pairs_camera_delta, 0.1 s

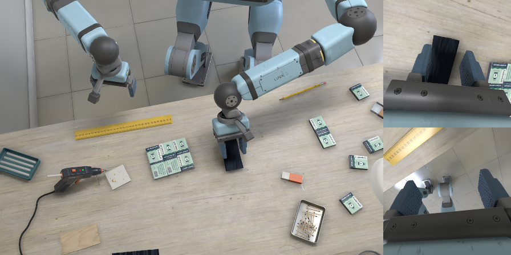R -226 -120 1251, 1 46 89, -99 -14 9, 94. L 120 65 1226, 13 87 47, -97 21 -12, 48. Camera 1938, -1 -46 -89

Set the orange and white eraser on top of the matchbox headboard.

R: position x=+0 y=+0 z=+0 | L: position x=+20 y=+1 z=-15 rotation rx=+3.4 ry=-6.4 rz=-5.3
